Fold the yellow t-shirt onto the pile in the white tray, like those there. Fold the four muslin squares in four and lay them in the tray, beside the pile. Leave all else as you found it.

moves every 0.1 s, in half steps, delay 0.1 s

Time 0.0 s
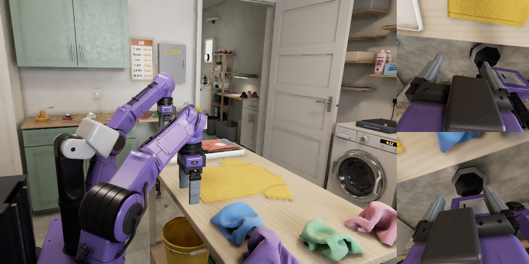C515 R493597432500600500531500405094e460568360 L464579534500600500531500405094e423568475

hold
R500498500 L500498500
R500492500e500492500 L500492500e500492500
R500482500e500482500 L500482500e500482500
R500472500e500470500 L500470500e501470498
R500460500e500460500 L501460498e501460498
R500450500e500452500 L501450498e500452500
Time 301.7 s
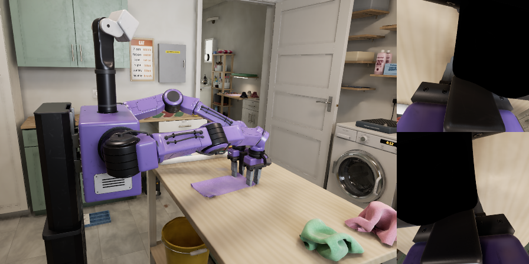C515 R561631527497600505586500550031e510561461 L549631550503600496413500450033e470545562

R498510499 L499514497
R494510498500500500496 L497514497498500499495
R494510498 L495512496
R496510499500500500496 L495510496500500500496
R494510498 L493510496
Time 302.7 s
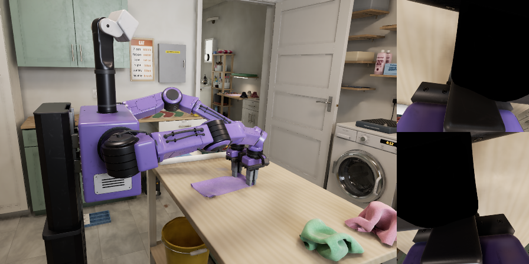C515 R559631526498600504586500550014e512557458 L547631548503600496413501450015e469543562

R493510496500500500493 L492510497499500502493
R497508497 L496508499499500502495
L498508499499500502495
R500510500 L499510502
hold
L499508502
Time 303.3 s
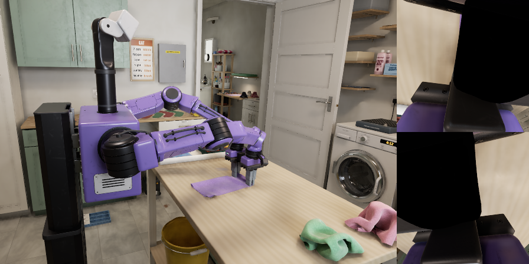C515 R558631526498600505586499550006e513556456 L546631548503600495414500450007e469542563

R500510500499500502500
hold
L499510502
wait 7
L499508502
hold
L500510500
hold
hold
hold
R500512500
hold
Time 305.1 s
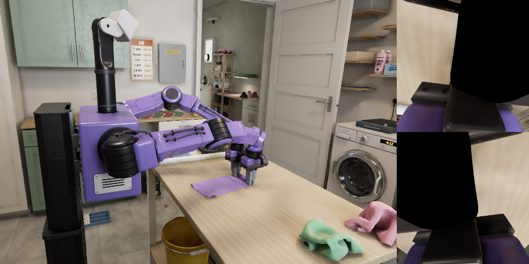C515 R558631526498600504587500550006e513556457 L546631548503600496414500450007e469542563

R500510500
hold
hold
R500512500
hold
R500510500
hold
hold
R500512500
hold
hold
R500510500
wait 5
R500512500
hold
R500510500
hold
hold
R500512500
hold
hold
R500510500
hold
hold
hold
R500512500
hold
hold
R497498497500500500500 L497496501500500500500
R493486496 L494482498
R492474493501500498495 L491470497501500498500
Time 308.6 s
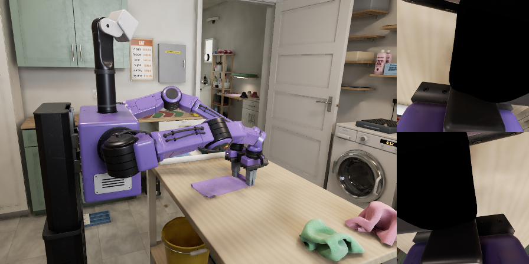C515 R558631525498600504587500550005e513555456 L546631548503600495414500450003e468541563

R490466492 L489464494
R490472492 L491470497
L494484498503500499500
hold
hold
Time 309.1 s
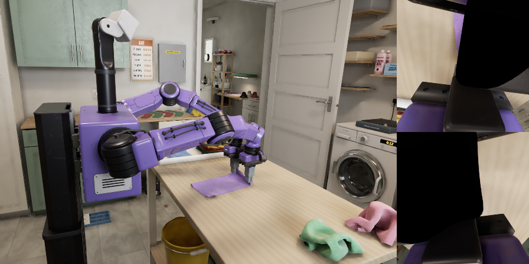C515 R556626524499600505587499550002e514550453 L544625547504600496413502450003e466537563

hold
hold
hold
R500500500
hold
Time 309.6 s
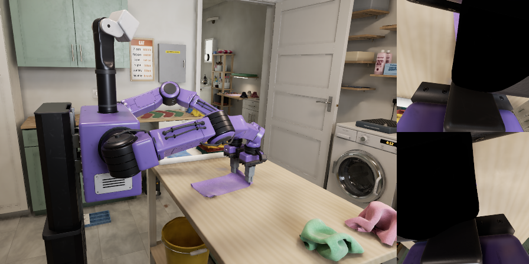C515 R556626524498600505587499550002e514550453 L544626547504600497413502450003e466537563

hold
hold
R504508501 L500504500496500501500
R507516504499500502520 L502508501490500499500
R514518507497500503500 L503512503488500498500
R519514513495500502524 L503514503487500495500
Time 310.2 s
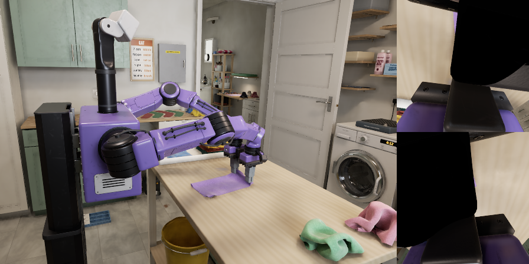C515 R557627525498600505587499550013e513551454 L544626547504600495413501450003e466537564

R521506518493500502500 L504512501489502494500
R517502518493500502500 L504510501489500494500
R509502516493500502500
R497502514494500500500e445564568 L502504501
R494506511e458546549
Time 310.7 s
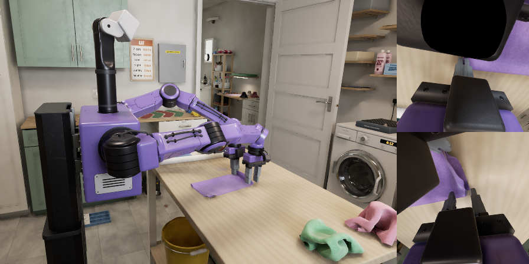C515 R561628528496600500586504550037e505565468 L545628547507599487413500450003e466540568

R492508506
hold
Re497504503
R501502498500500500500e496506505
R500500500
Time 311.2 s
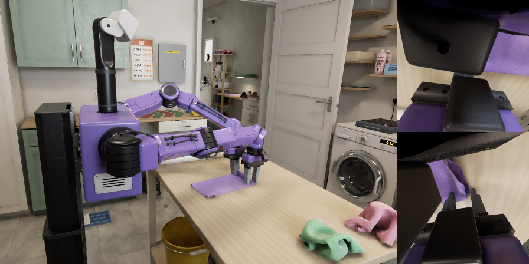C515 R560629529496600498586504550037e503567470 L545628547507599487413500450003e466540568

hold
hold
hold
hold
hold
R500500500
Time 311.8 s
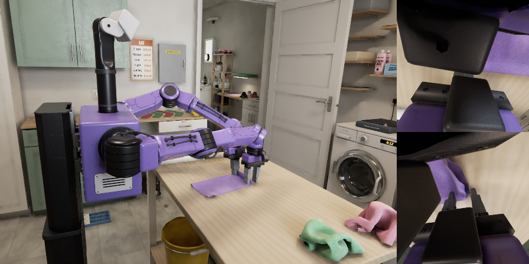C515 R560629529496600498586504550037e502568471 L545629548507599487413500450003e466540568

R500504500
R500508500
R500510500
R498510499
R498510499
R498512499
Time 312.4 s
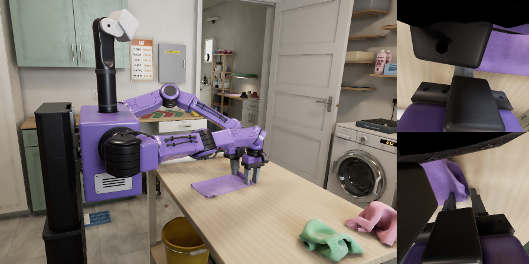C515 R560631529496600499586504550037e502569471 L545628547507599487413500450003e466540568

R498514499
hold
R498512499
R496510499500500500496
R494508498e532470469 Le499502504
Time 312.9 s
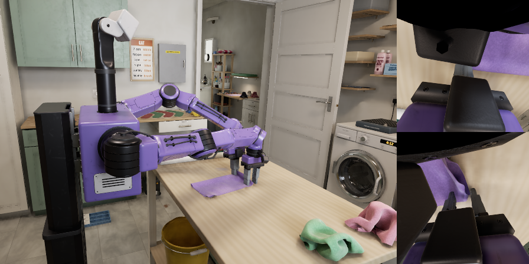C515 R559631529496600498586504550034e502568471 L545628547508599487413500450003e466540568

R494508498500500500494
R492508497
R494508498500500500496
R492508497
R492508497502500501495
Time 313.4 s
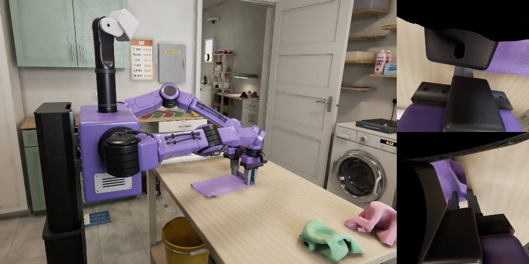C515 R558631528497600498587504550024e507563466 L545628547507599487413500450003e466540568

R493508496
R493508496502500501495
R491508495
R489508494500500500493
R491508495500500500493
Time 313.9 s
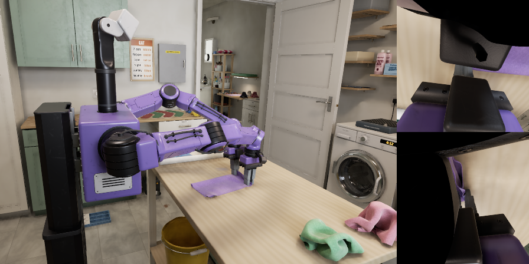C515 R557631527497600499587504550006e509560462 L545628547508599487413500450003e466540568

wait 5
R496510499
hold
hold
R498508499
hold
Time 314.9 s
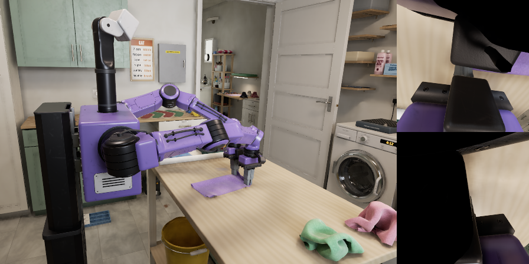C515 R556631527497600499587503550005e511558460 L545628547508599487413500450003e466540568

R498510499
hold
hold
hold
hold
hold
hold
hold
R498508499
hold
hold
R498510499
hold
hold
hold
R498508499
hold
R498510499
hold
hold
hold
hold
hold
R498508499
hold
R498510499
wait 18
R495494496503498499500 L497492497503500499500
R490480492507496498500 L493484496505498498500
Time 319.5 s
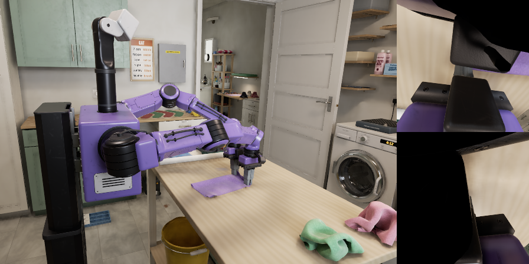C515 R556631527497600499587503550005e511558460 L545628547508599487413500450003e465540568

R486466491512494496500 L490476492507496498500
R485458488512494496495 L488474492507496498500
R486466493510496497500 L489480494
hold
hold
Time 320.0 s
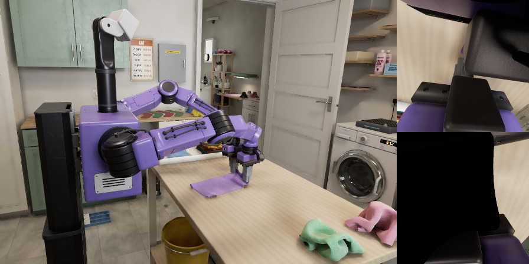C515 R554625525500600505585498552002e514548452 L543624546509599491414503448003e464534567

L500500500
hold
hold
hold
hold
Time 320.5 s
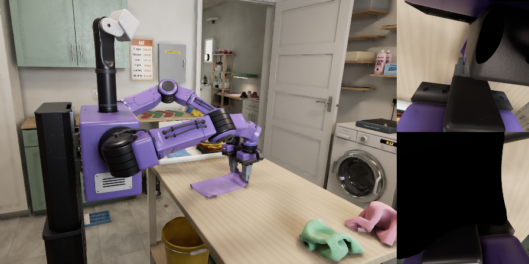C515 R553625525499600506585498553002e514548451 L543624546509599491414503448003e464534567

hold
R495490496501500496500 L493492496503500497500
R488480492504500495500 L486482491504500495500
R481472487504502493500 L479474488504500493500
R477470486504502493500 L477470488504500493500
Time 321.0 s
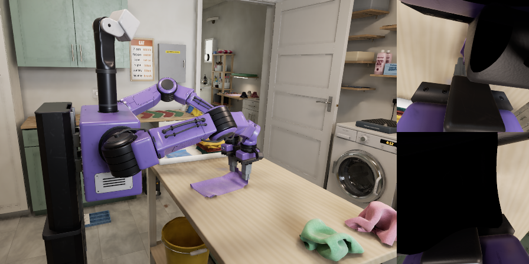C515 R553623525501600507585496552002e514546450 L542623545511599492415505448003e463533567

R479468487505502491500 L477470488504500493500
R481470487504500493500 L479472488504498493500
R486478491504500495500 L484480490
L491488495503500497500
L497496497
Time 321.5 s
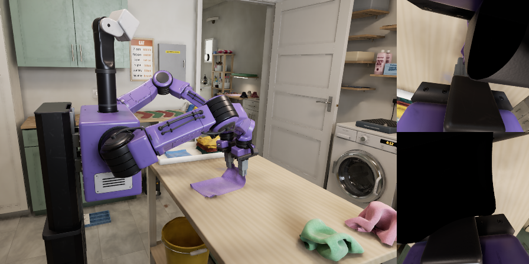C515 R548617522506599510585490552002e514537443 L538617543516599495415511448003e458524567

hold
hold
hold
hold
Le498510512
Le497524528
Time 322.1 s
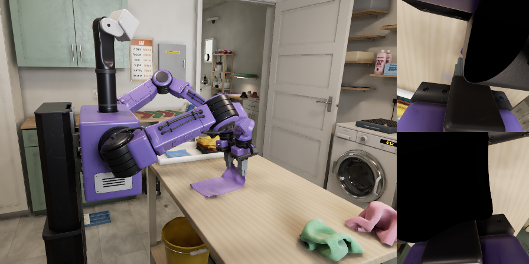C515 R549617522506599510585490551002e514537443 L538617543516599495415511448003e458524566

L500500500e495540545
Le496550554
R500498500 Le496554554
R497492497501500496500 L496492499501498498500e492536542
R492484493504500495500 L489484494502498494500e485510526
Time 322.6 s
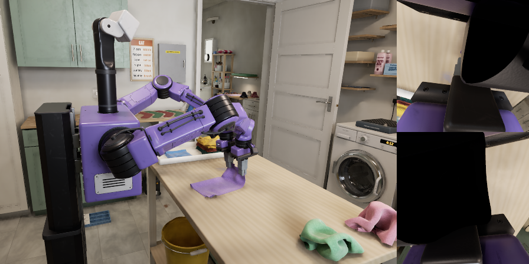C515 R549617522506599510585490551002e514537443 L538617543515599495415511449003e457533576

R479474487506500489500 L477474486505500491500e476482515
R467466480509498486500e492456455 L464466477508500488500
R458462475510498484500 L455462470512500485500
R453466471510498482500 L450466466512498483500
R450474468510498482500 L447474465512498483500
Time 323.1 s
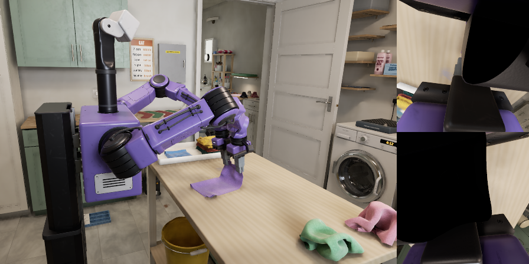C515 R543612519514598515583480551002e512528435 L532611539523597500416520449003e451526577

R448482465510498482500 L445482464512498485500
R448492465512498483500 L443494463512498485500
R448502467512498483500 L444504466514498484500e478454471
R450516468512500483500e472460476 L444516466512500483500e484460467
R450526468510500484500e472464488 L446526467512500485500e491464463
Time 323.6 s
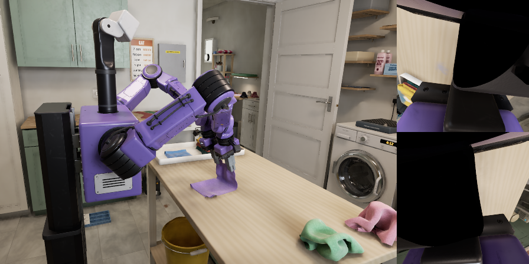C515 R534609513525594522580467550002e507519427 L522609533533594508420532450003e446517573

R451532470510500484500e470466500 L447532469510500484500
R453536471510500484500e469468510 L451536470510500484500
R455540472510500484500 L451538470510500484500
R455542472509500486500 L452540469509500486500
R457544472509500486500 L453542469509500486500
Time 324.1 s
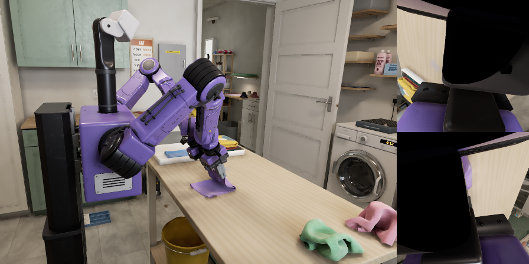C515 R524616506537588529575453547002e500511428 L511616526544588516425546453003e446510562

R457544472509500486500 L455544470509500486500
R462542476508498488500 L460544474506500487500
R465538479508498490500 L464540477506502489500
R474532485505500491500 L470534481
R480526489504500493500 L479526487504500493500
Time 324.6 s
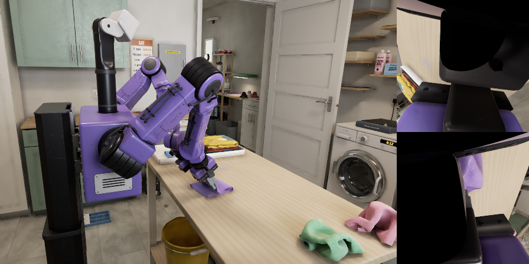C515 R517624502543584533571445545002e501513431 L503624521551584520429554455003e451510552

R487518494 L486516491
L493508496
hold
hold
hold
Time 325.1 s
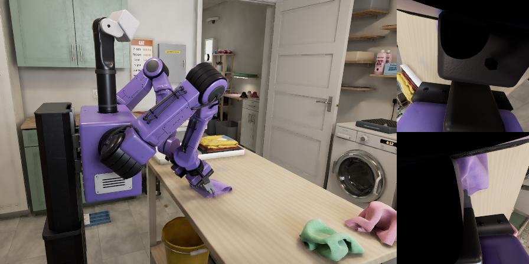C515 R514627500546582535569443544002e503515433 L501627519554582522431557456003e454511548

R500498500496500505514 L499500502496500507506
R500496500492500512517 L499500502493500514517
R500494500486502523500 L501498503488500523500
R500494500481502531513 L502498501483500532513e486508559
R503492503479500537500 L502496501479500537500
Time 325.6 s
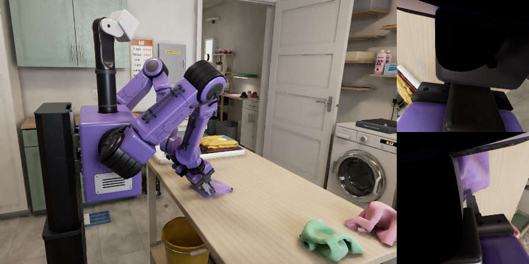C515 R514627500540587530573450546032e500512433 L501627519547587518426550454032e452511553

R502492505478500539508 L504496501476500538508
R502494507478500539500 L504496501476500538500
R501500504476500540500 L503500499474500540500
R500506500475498542500 L501506498474500540500
R496512499476498540500 L498512499474500538500
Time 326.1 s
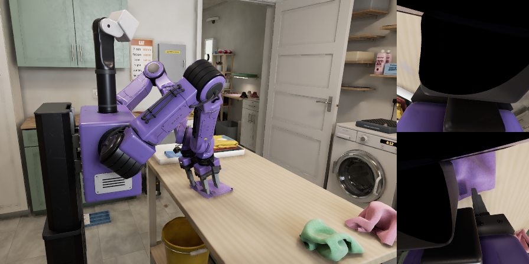C515 R515626501516598515583478551040e505517430 L501626520522597504417521448041e451518568

R486512493483498532500 L489512494481500530500
R474510485488500523500 L477508488487502521500
R464504475 L463504479e501510511
R456502468 L453500476e495498502
R454500467 L450500472
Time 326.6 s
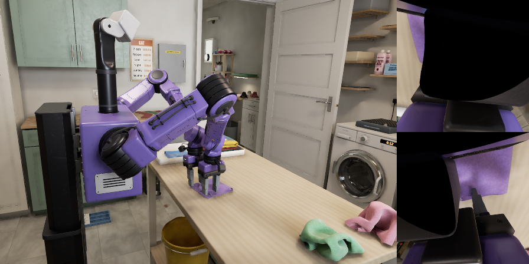C515 R512628499498600505585499553040e509522429 L498628518505600493415501447041e452523574

R454500467 L452500475
R460496467e489482482 L453496477
R467488467e489482475 L456488481
R480474472e488482468 L465474490
R489462477e487482464 L475462498
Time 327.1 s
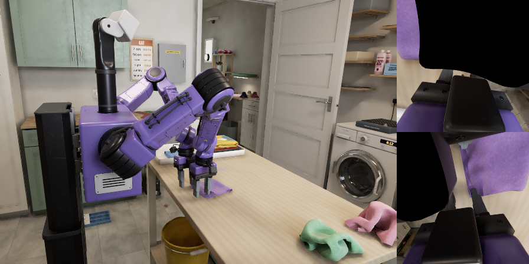C515 R504627492497600505585500553040e507518425 L489628513505600492415500447041e450520572

R497456484e487484464 L485456506
R501458490e488486468 L490458509
R503464492e489490475 L493466508
R502474494 L496474507
R501484496 L497484503
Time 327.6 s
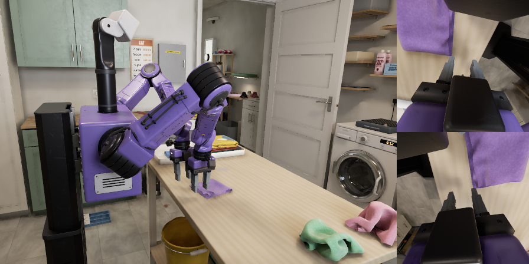C515 R503619489497600505585500553040e504515418 L485619514505600492415500448041e444516575

R501492498
hold
hold
hold
R507490486498500499500 L512494496500498500500
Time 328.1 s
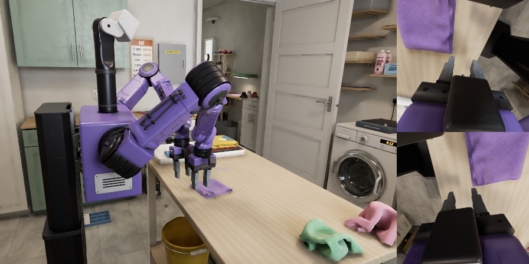C515 R503618488497600505585500553040e504515417 L485618514505600492415500448041e443516575

R515480469498502499497 L524488491501498503497
R527466446496504499500 L539482486
R540458427494506498497 L550480483503498503500
R548452415494506498500e472500408 L556482483504498501500
R554452411494506498500e472506404 L559484489504496501500
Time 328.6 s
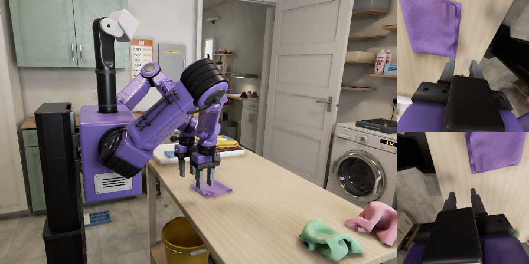C515 R507612480498600503586500551036e501513409 L491615512503600493415499447038e445516573

R556456409494504498500e471512406 L557488494
R561460409495504496500e469516413 L552492501502496501500
R567462411494504498500e471520418 L549498506504498501500
R570464414496504499497e473526425 L547502512
R577468418496504499500e480528436 L544504513503500503500
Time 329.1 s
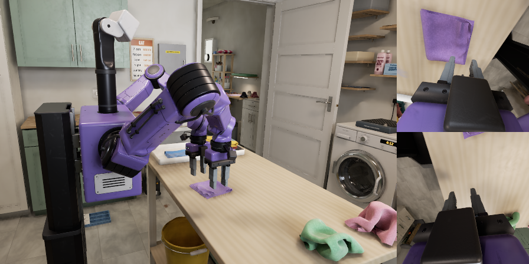C515 R521603461500600501588500548033e494517387 L503614512502600496417500445038e452518568

R582470420498504499500 L542504514
R587472424498504499500 L540506514504500501500
R590474427498504499500 L538508513
R592476430 L538510513e520522496
R594478431498504499497 L535510514502500501500
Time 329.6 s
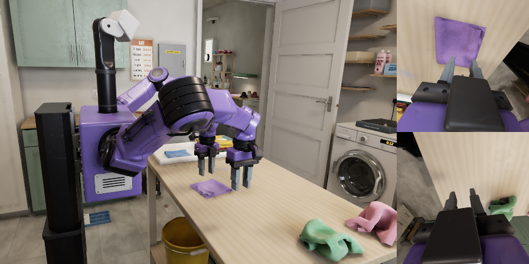C515 R537597446500600500589500546033e492522378 L511615515501600498417500445038e456522567

R597480434 L535510514
R598482436498504499500 L533512514503500503500
R599486439e521516507 L533514514
R601490440498504499500e527518514 L532516513
R602496442 L531518515502500501500
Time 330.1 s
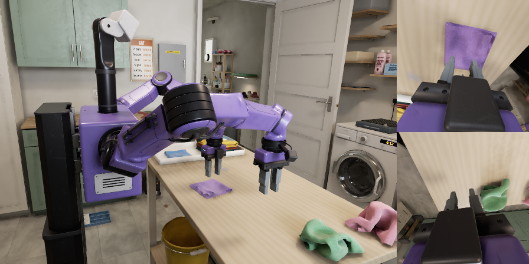C515 R557594433499600500590501544030e495526378 L518617517499600499417499445038e459526566

R604498443499504497500 L531520515
R605500447499504497500 L529522514
R604502449 L527526514
R597504457501504498500 L523528512
R588504467 L518528510
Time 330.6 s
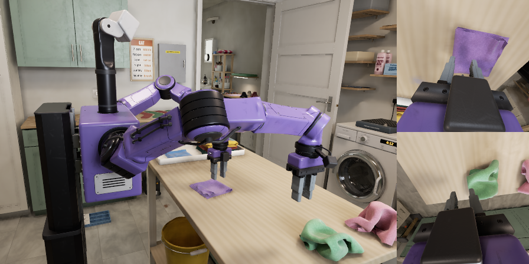C515 R577594422499600500591501542030e503529385 L523622520499600500417499445038e463531564

R571506478 L512524508
R555504487499502497500 L506520506
R534504495
R518500498 L501506503
R506500500
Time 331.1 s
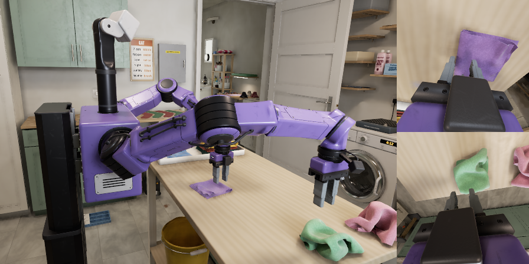C515 R588595419500600500592500540030e509532392 L525626521499600500417499445038e464533564

hold
L500500500
hold
L500504500
L498512499501500498500
L498518499
L498520499
